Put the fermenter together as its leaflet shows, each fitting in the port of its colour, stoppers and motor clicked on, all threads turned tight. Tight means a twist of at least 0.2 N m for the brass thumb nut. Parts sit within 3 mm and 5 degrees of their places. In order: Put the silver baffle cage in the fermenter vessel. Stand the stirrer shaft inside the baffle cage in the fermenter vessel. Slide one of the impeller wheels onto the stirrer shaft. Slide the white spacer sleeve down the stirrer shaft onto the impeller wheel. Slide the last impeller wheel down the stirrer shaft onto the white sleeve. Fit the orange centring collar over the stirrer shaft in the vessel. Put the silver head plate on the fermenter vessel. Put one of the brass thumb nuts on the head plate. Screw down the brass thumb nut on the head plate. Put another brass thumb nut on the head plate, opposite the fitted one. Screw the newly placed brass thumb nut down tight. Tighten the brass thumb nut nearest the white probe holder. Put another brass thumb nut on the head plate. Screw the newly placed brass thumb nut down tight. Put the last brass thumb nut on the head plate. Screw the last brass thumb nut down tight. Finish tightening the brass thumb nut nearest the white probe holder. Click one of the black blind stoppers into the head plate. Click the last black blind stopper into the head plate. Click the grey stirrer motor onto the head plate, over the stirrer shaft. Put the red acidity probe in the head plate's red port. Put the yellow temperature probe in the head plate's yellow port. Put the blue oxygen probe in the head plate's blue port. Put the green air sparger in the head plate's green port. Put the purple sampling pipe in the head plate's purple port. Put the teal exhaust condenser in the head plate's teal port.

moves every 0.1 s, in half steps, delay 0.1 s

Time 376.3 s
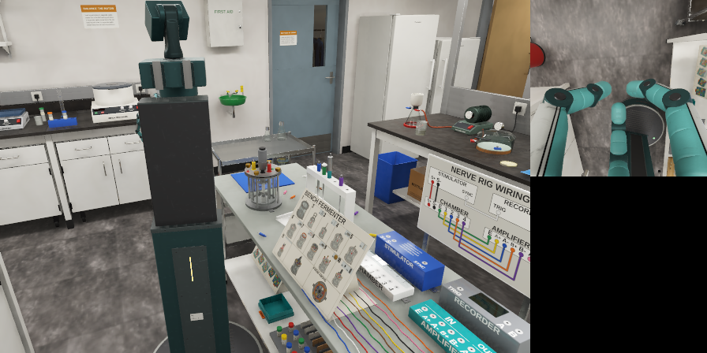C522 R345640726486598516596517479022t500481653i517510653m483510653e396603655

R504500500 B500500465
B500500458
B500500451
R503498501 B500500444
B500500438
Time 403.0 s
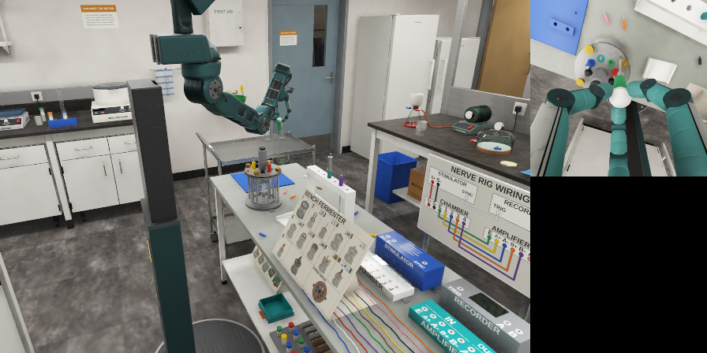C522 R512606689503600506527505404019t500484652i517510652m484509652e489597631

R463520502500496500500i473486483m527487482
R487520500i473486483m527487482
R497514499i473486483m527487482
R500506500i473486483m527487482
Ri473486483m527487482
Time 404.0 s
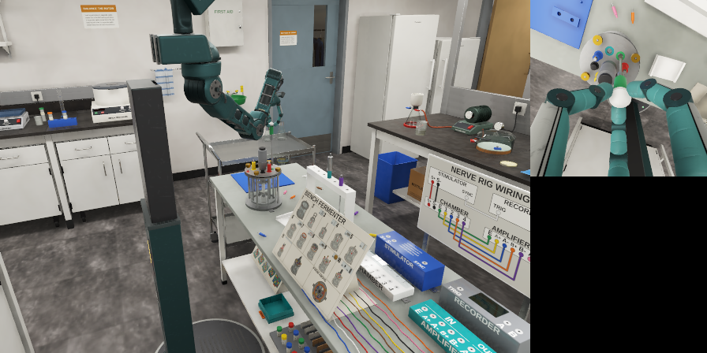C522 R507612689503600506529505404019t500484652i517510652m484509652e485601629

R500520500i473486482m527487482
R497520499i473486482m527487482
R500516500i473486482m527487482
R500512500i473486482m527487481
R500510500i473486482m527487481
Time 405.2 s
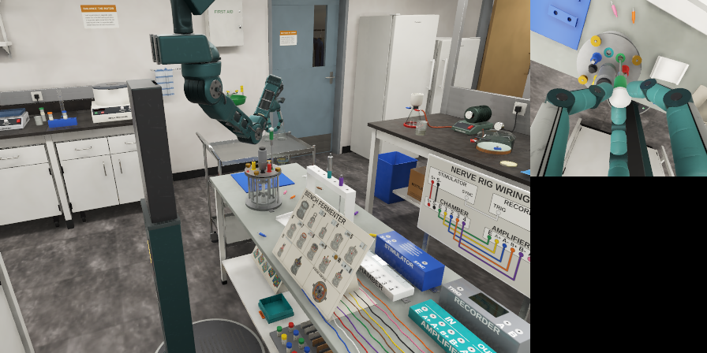C522 R507618689503600506529504404019t500484652i517510652m484509652e484605627

R500534500i473487482m527487482
R500556500i473487482m527487482
R500570500i473487482m527487482
R500576500i473487482m527487482
R500576500i473487482m527487482
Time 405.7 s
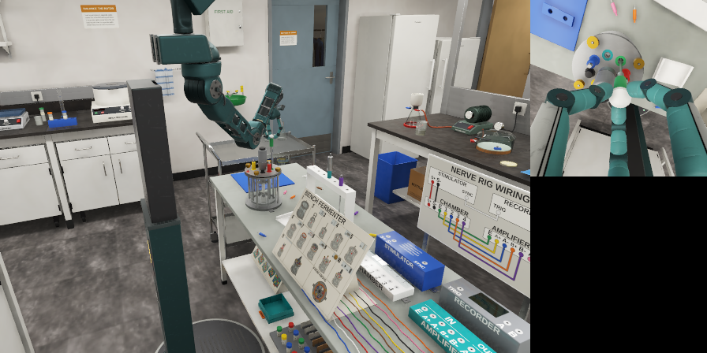C522 R507630689503600506529504404019t500484652i517510652m484509652e481611622

R499576498i473487482m527487482
R499574498i473487482m527487482
R500572500i473487482m527487482
R500558500i473487482m527487482
R500540500i473487482m528487482
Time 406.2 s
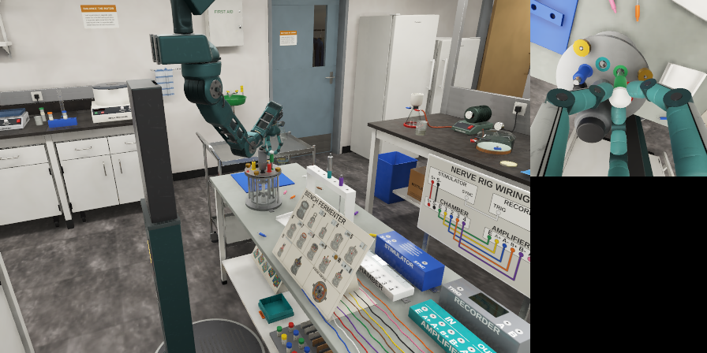C522 R507650689503600505529504404019t500484652i517510652m484509652e477617617

R499522498i473487482m528487482
Ri473487482m528487482
Ri473487482m528487482
Ri473487482m528487482
Ri473487482m528487482
R500500500i473487482m528487482
R500502500i473487482m528487482
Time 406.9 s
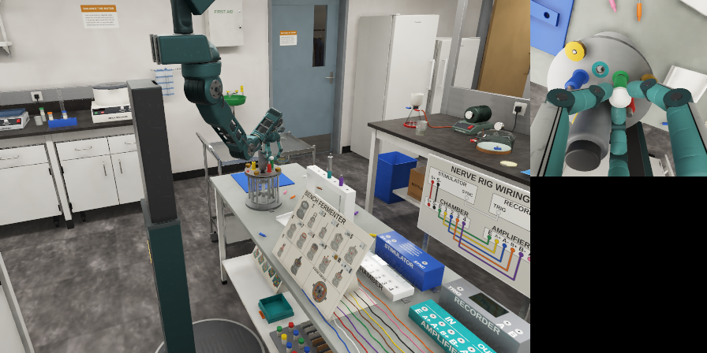C522 R507654689503600506529505404019t500484652i517510652m484509652e477618616

R500506500i473487482m528487482
R500508500i473487482m528487482
R500506500i473487482m528487482
R500504500i473487482m528487482
Ri473487482m528487482
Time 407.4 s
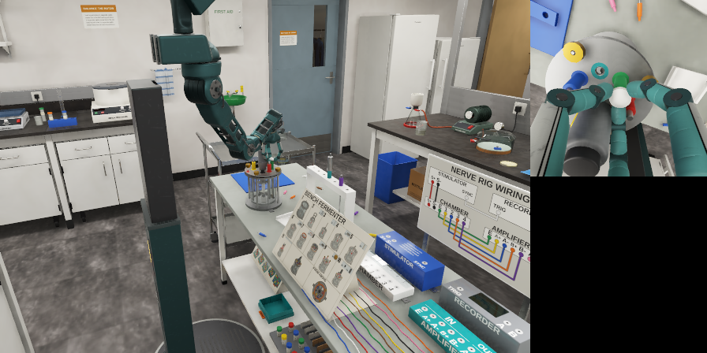C522 R507656689503600506529504404019t500484652i517510652m484509652e476618615

Ri473487482m528487482
Ri473487482m528487482
Ri473487482m528487482
Rt500518491i474487483m526488483
Rt500509496i487494493m514494493
Rt500499500i499500500m501500500
Ri501500500m499500500
Rt500499500i501501500m499501500
Rt500499499i501501499m499501499
Rt500498499i502501499m498501499
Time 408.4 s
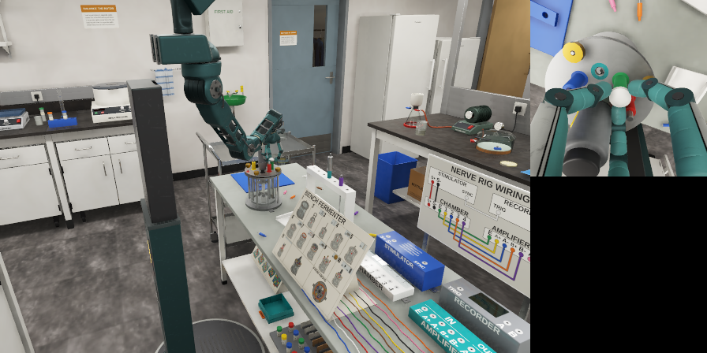C522 R507656689503600506529504404024t500482652i519511652m482510653e476618615

Rt500498500
hold
Rt500497501i500500501
Rm500500501
R500488500t500498500
R500470500m500500501
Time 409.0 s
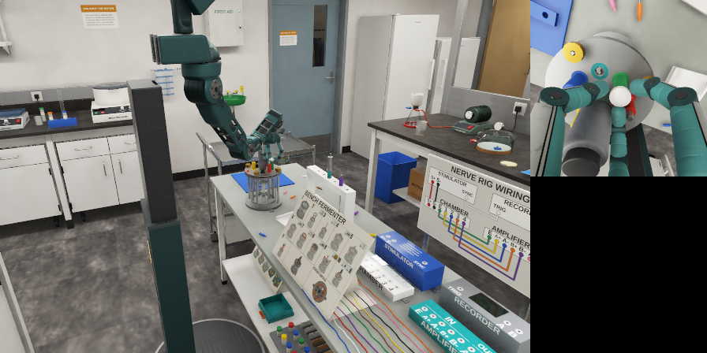C522 R507655689503600506529504404030t500477653i520512652m480511652e477618616

R505460497
R510462493503502501500
R527474483503506501500
R549490468504508498500
R572500455505510497500
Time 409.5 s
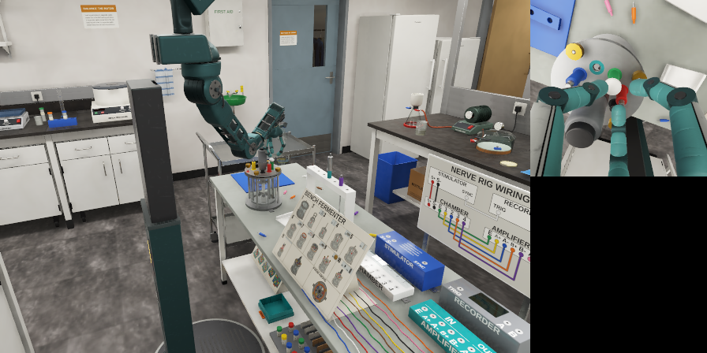C522 R513648686504600508526507404030t500477652i520512652m480511653e480617615

R583504447508512498500
R589504445508514498500
R589504445507514497500
R589506445507512497500
R589506445507512497500
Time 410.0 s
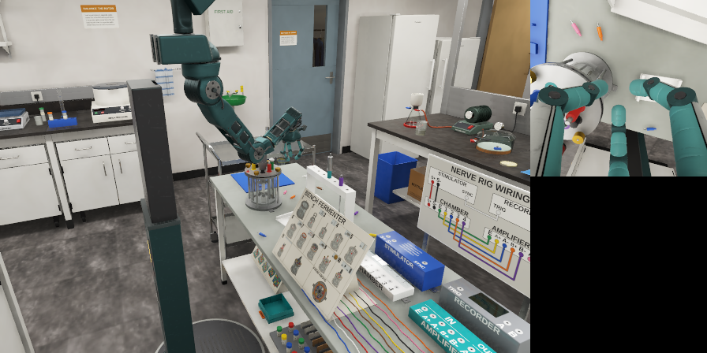C522 R536649672507599514515513402030t500477652i520512652m480511653e488618606

R589504445506512495500
R590504447506512495500
R590504447506512495500
R589504445506512495500
R589504445507510497500
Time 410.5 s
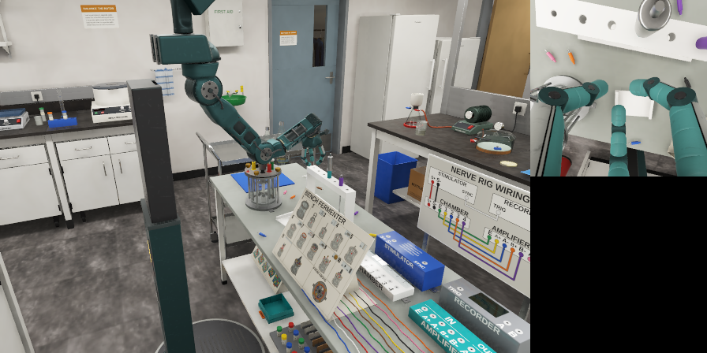C522 R560650657513597519504519402030t500477652i520512652m480511653e498615598

R589504445507510497500
R587504446506510495500
R582504448506508495500
R567506459505506496500
R546510472503506496500
